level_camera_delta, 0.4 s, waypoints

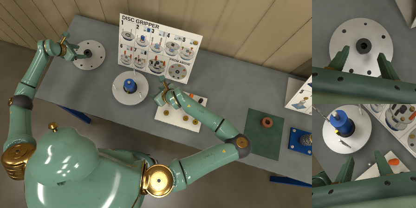R 13 999 350, -41 81 41, 72 1 70, 47. L -413 1073 613, 46 81 37, 61 2 -79, 65. Base. Camera 2007, 1 96 28, 100 -1 0

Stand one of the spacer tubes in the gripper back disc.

R589540460502472503491 L500499500 B500500500
